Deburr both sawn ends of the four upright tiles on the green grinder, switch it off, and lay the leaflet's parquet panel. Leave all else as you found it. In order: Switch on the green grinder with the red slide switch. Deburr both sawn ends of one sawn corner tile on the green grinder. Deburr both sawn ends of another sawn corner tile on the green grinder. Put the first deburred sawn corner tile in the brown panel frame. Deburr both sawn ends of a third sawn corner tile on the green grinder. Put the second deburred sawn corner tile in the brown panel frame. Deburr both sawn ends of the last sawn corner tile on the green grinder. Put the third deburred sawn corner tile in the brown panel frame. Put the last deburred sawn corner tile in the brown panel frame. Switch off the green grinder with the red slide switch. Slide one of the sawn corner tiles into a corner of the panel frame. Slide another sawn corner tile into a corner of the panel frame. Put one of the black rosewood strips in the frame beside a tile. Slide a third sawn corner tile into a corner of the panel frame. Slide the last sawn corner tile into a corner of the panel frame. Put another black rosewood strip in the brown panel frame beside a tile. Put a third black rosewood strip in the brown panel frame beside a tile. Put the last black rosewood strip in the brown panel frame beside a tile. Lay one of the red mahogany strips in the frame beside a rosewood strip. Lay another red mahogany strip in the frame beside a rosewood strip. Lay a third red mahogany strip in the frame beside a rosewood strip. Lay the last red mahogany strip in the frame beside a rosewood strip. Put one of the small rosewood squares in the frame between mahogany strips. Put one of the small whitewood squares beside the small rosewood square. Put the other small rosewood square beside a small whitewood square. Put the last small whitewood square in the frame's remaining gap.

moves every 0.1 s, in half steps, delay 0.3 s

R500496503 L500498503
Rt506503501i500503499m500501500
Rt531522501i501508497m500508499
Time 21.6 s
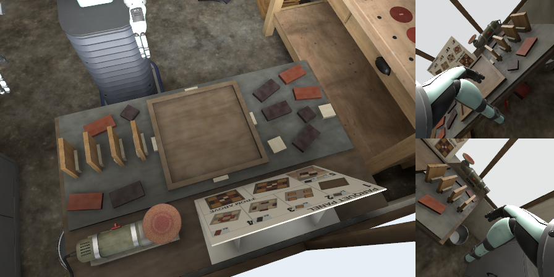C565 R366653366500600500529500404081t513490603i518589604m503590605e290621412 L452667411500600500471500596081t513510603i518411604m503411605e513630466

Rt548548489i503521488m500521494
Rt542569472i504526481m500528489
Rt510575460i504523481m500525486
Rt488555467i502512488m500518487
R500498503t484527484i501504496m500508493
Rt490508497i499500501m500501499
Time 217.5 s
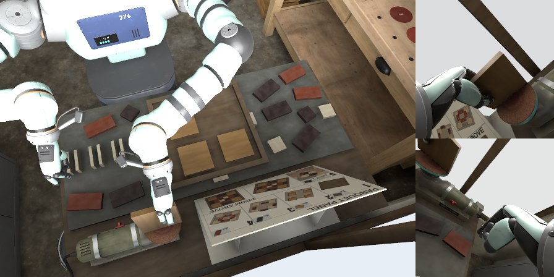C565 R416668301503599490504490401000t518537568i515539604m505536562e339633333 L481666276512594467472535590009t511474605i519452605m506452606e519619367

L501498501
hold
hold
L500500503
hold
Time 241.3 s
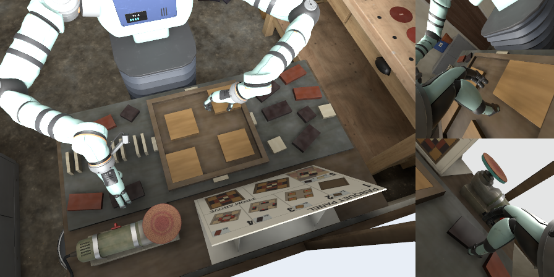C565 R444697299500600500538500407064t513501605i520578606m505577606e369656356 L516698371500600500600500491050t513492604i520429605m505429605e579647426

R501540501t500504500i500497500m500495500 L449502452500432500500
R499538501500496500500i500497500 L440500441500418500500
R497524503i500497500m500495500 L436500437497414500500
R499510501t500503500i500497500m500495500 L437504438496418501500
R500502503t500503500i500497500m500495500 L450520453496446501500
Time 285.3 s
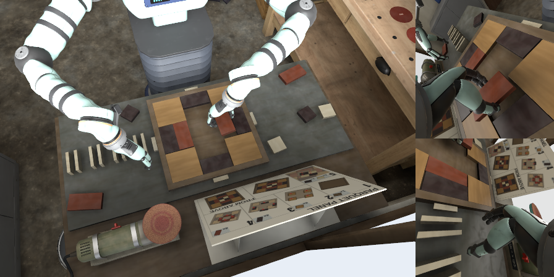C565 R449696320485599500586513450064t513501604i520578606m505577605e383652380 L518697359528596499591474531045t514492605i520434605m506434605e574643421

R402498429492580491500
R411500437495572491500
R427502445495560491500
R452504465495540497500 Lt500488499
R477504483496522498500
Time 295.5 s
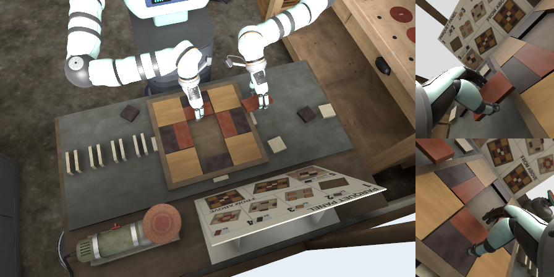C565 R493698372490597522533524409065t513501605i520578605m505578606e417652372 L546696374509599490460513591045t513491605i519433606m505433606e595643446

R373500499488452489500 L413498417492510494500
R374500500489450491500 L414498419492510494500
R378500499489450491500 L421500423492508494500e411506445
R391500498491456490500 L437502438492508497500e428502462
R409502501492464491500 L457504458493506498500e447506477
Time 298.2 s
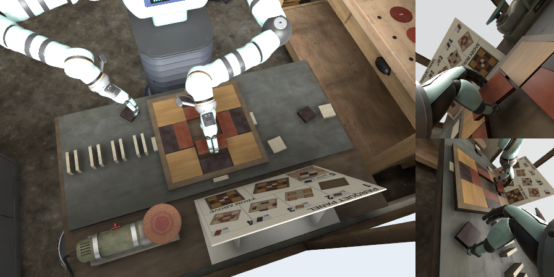C565 R437698369500600500588500453065t513501605i520578605m505578606e350640408 L509698338515596477474526593045t512491605i520434606m506433605e557652413

R503536506500504500500t500503500i500495500m500495500 L499510501
R503540506i500495500 L499510501498500504500
R503526503t500503500i500495500m500495500 L503512503497500511500
R501510501t499503500i500495500m500495500 L507512505495500515500t501491499i500504499m499505499
R503502503t499503500i500495500m500495500 L507506505495502512500t500497500i500501500m500502500
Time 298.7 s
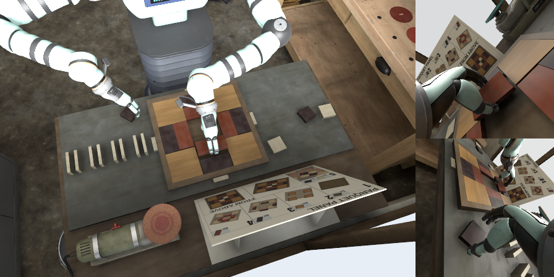C565 R437705370500600500587500451060t513502605i520574605m505575606e350646408 L508702337512596476473526593045t512491605i520434606m506434605e557654414

Rt500503500i500495500m500495500 L505500503498500507500t500501500i500499500m500499500
Rt500503500i500495500m500494500 L503496500500500503500i500498500m500498500
Rt500503500i500495500m500494500 L502494496t500502500i500498500m500498500
Rt500499500i499500500m500494500 L502492493t500502500i500497500m500498500
R500496503t500503500i499499500m500499499 L505492490t500505500i500494500m500494500
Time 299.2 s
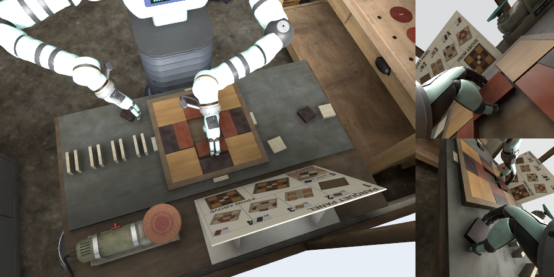C565 R438708370500600500587500451049t513506605i520567605m505568606e350648408 L509704338503596474471526592048t512493605i520433606m506432606e560656416

Rt500509500i499497500m500498499 L506494489t500507500i500491500m500491500
R501494501t501513499i500495499m500497498 L505494488i500493500
R501478501 L505496490
R506458500500502500500t501512499i500494499m500494499
R530442495503508500500t500511499 Lt501499500
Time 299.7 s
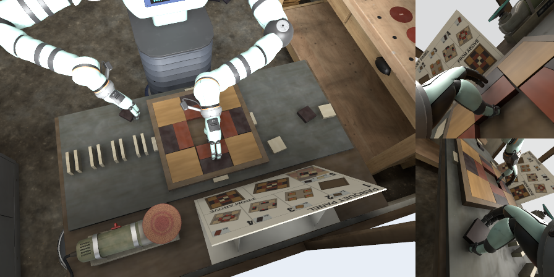C565 R437708370500600500587500451046t513507605i520565605m505565605e350647408 L510703334503596474471526592062t512499605i520424606m506425606e559655415

R560438489507516502500 L501498504t501498500
R590462478513528502500 L501498510t501497500e501494499
R614488471517538501500 L501492516
R623498470518544502500 L508468512t500499500
R625498472518546502500 L524446508
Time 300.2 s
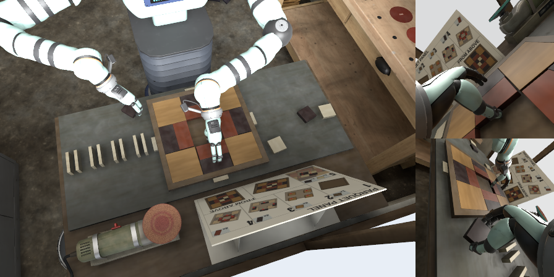C565 R446696368500600504582502444045t513507604i520565605m505565605e359649397 L510703334503596474471526592066t513501604i520422606m506422605e559655415

R623498470517546501500 L566456511507498502500
R620500473515546502500 L607482514513496502500
R610502476515542502500 L625494514515494502500e566474540
R592504480513536502500 L627496513518494502500e559470539
R557506486507522499500 L624496513520494504500e550476538
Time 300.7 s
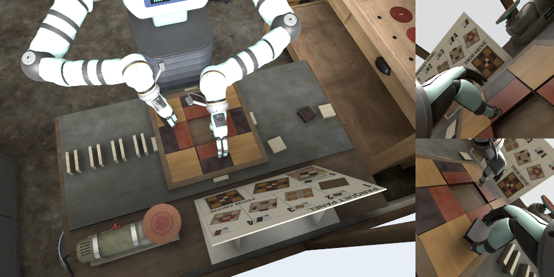C565 R479696359503598522553517417045t513507604i520565605m505565605e396656376 L520696336503597477470523593064t513499604i520422606m506422605e570650420

R524506494501510499500 L621496512518494502500
R504504499 L607496512517494501500
R499502501500502500500 L590500511515494502500
L558504507510496502500
L528504504504498499500
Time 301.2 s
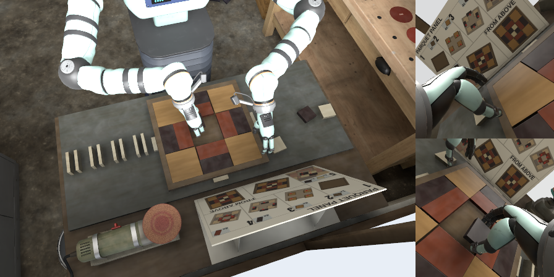C565 R497698355506595529533526409045t513507604i520565605m505565605e411656373 L551696340501600492465508593064t513499604i520422606m506422605e582644429

L510502502501500499500
Rt502511499 L501500501
hold
hold
hold
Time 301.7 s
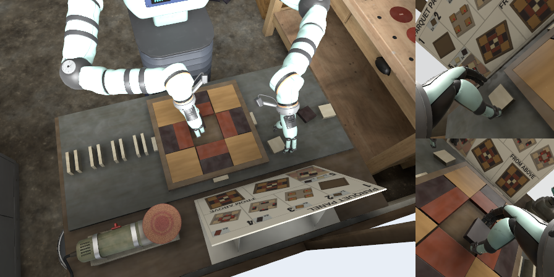C565 R497698355506595529532526409045t513507604i520565605m505565605e412656373 L566697341500600500462500593064t513499604i520422606m506422605e585643432

hold
L496496501
R496498501 L494496503
hold
Rt500511500
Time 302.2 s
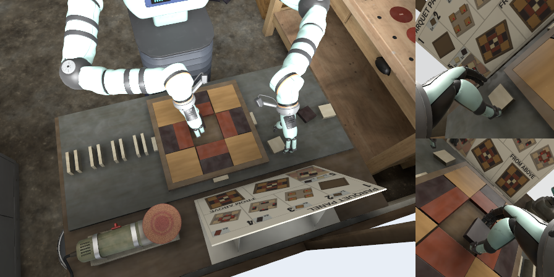C565 R497698355506595529532526409045t514507604i520565605m505565605e412656373 L566698341500600500462500593064t513499604i520422606m506422605e585643432

hold
L499496501
R499498501
R497500500
R496504501500498503500
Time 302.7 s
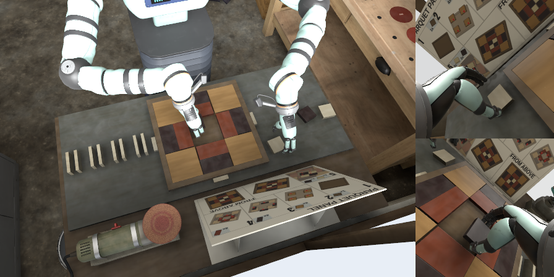C565 R497698355506595529532526409045t514507605i520565605m505565605e411656373 L565698341500600500463500593064t513499604i520422606m506422605e585643432

R496506501
R499506501499498501500 L497498503
R499506501 L497504503
R496506501499500501500t499512499 L498516504500496500500t500494500i500504500m500505500
R496508501498500504500 L498534504500494500500
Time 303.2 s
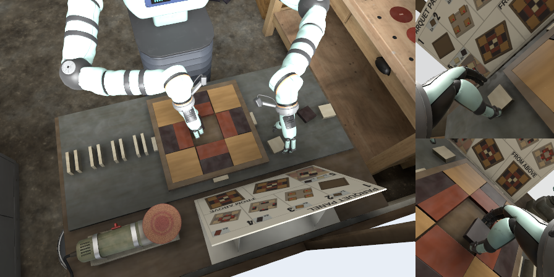C565 R496700355505596529533526409045t514507605i520565605m505565605e412657374 L565698341500600500463500593064t513499604i520422606m506422605e585643432

R499510501498500510500 L498542504500494500500t500494500i500504500m500505500
R501512501493500519500 L497534503t500495500i500504500m500505500
R501510501493500522500t500506500i499497500m500497499 L499518501t499495500i500504500m500505500
R500506503496500514500t499501500i500499500m500499500 L499506501t499495500i500504500m500505500
R497500505497500505500t499499500i500501500m500501500 Lt500495500i500504500m500505500
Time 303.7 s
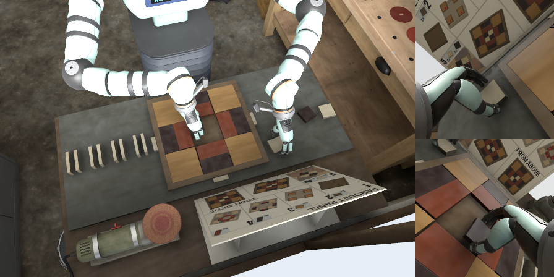C565 R496704355497596526531526409045t514507605i520565605m506565605e415657373 L565706342499600500459500591053t513493604i520427606m506428605e584648431

R494496508t499499500i500502500m500502500 Lt500501500i500504500m500500499
R494492511t500498500i500502500m500502500 Lt501500500i500499500m500501500
R494492514t500497500i500503500m500503500 Lt500495500i500501500m500503500
R495492518t500493500i500510500m500511500 Lt500490499i500502499m500505499
R495494521t500495500i500510500 Lt500487499i500505500m500506499
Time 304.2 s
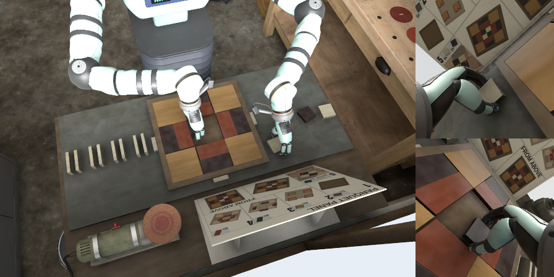C565 R495705356490597524529526408049t513505605i520567605m506567606e418656373 L565708341500600500459500591048t513492604i520431606m506431605e584649431

R493496519t499498500 L500492503t500489499
R495498512t499501500 L499486501t500488499i500506500m499507499
L493466504
R499496501t500501500 L485436508e503464497
R499496496 L460430515503502503500
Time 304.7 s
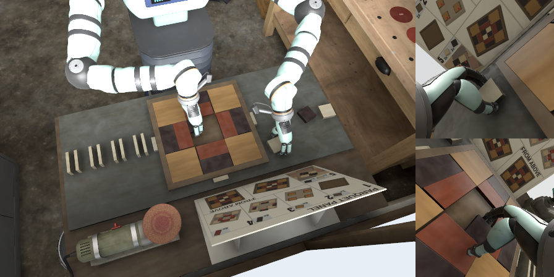C565 R494704360490597524529526408066t513500605i520578605m506578606e416655373 L565707341500600500459500591045t513489604i520431606m506432605e584648431

R500494492 L419458527508506509500
R498478491 L389486535512508513500
R488446492 L378498537513508515500
R462432491499500499500t500494500i500506500m500505500e465468494 L376502538513510515500
R420446483495496497500t500489499i500508500m500511500e421482501 L376500538513510518500
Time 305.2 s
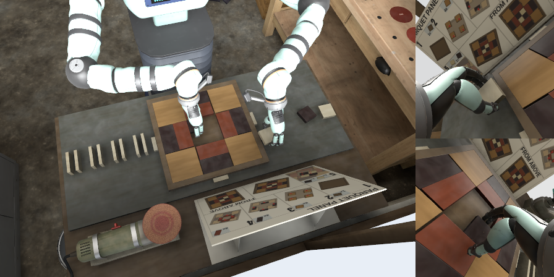C565 R495703359490597524529526408065t513501605i520578605m506578606e417655373 L553695346496600503462495592045t512489604i520432606m505432605e584642431

R387464475490494495500e386492513 L380500537513510518500
R374472473488492495500i500506499e372496528 L389502535513508515500
R374474473486488494500 L411504529511506512500
R375476475483488493500 L445506520507504507500
R380478476483490493500 L475506511
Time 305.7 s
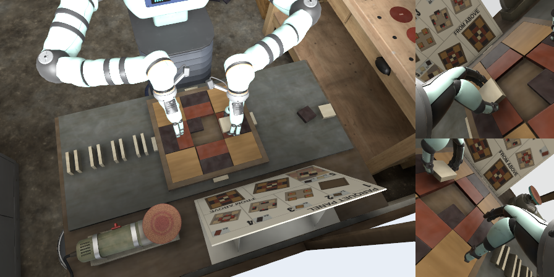C565 R473690353493598517534518408081t513491604i520587605m506588606e393648375 L517697357481597517472478594045t512489604i520432606m505432605e574642422

R385476477485490495500 L493502507500502503500
R402478480488490495500 L500500503
R431484486492494497500
R461490492496496498500
R485496498
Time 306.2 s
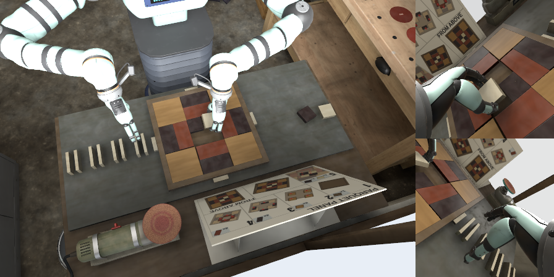C565 R443684345499600503543503410081t513490603i520590604m506589606e366644389 L509698359478595520476474594045t512489604i520432606m505432605e571644419

hold
hold
hold
hold
hold
